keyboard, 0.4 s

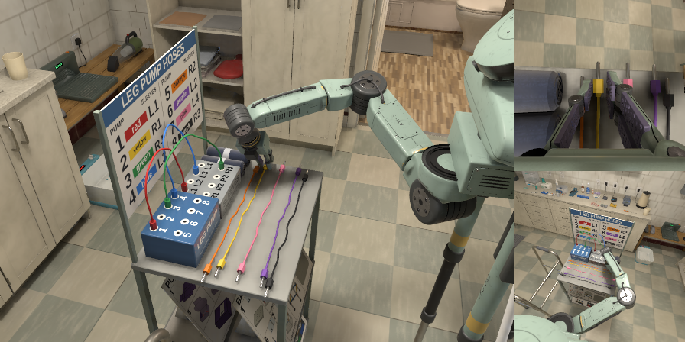R 18 825 1139, 29 85 43, 94 -17 -29, 21. Camera 858, 0 60 80, 100 1 0

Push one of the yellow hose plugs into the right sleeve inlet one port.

> d1 f6
